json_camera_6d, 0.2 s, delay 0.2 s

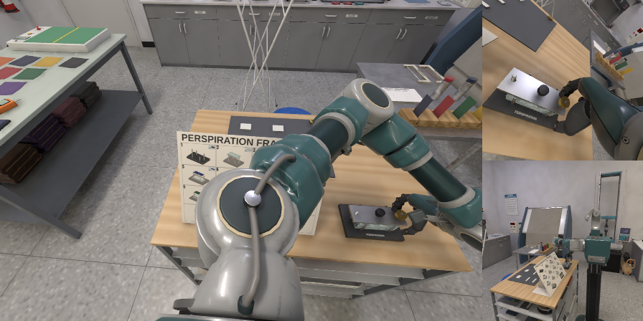R 465 171 587, 2 64 77, 21 -75 62, 58, tips 15 12 124, 24 81 126, 8 89 126, -10 41 66, -22 39 59. Base. Head -86 50. Camera 640, 0 -64 -77
{"arm": {"position": [0.465, 0.171, 0.587], "rotation": [-0.978, -0.150, 0.144, 0.208, -0.754, 0.623], "gripper": 0.058, "thumb": [0.015, 0.012, 0.124], "index": [0.024, 0.081, 0.126], "middle": [0.008, 0.089, 0.126], "ring": [-0.010, 0.041, 0.066], "little": [-0.022, 0.039, 0.059]}, "base": [0.000, 0.000, 0.000], "head": [-1.498, 0.874]}

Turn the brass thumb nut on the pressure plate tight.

{"arm": {"position": [0.492, 0.182, 0.576], "rotation": [-0.978, -0.152, 0.146, 0.210, -0.753, 0.623], "gripper": 0.054, "thumb": [0.015, 0.012, 0.124], "index": [0.023, 0.080, 0.125], "middle": [0.006, 0.082, 0.125], "ring": [-0.010, 0.041, 0.065], "little": [-0.021, 0.040, 0.059]}, "base": [-0.001, 0.000, -0.001], "head": [-1.496, 0.874]}
